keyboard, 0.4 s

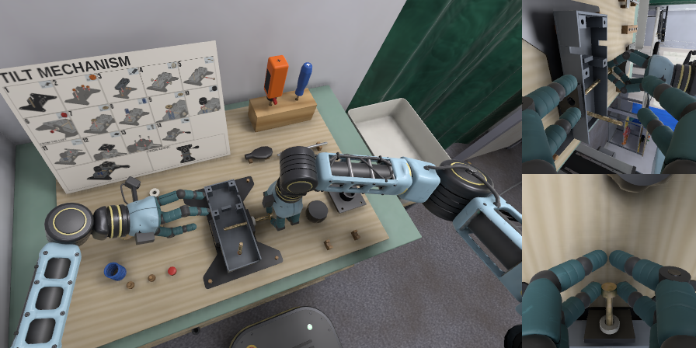R 114 650 246, 0 100 0, 34 0 -94, 1, tips 19 -9 129, 19 8 128, -19 15 131, -19 -15 131. L -82 577 213, 85 42 31, 40 -91 14, 59, tips 19 38 131, 19 -38 131, -19 -38 131, -19 38 131. Base. Camera 692, 9 87 48, 99 -11 0

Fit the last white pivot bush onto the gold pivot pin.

R> a1 r4 x1 thumb 0 9 -4 index 0 -14 -5 middle 0 -13 -7 ring 0 13 -6
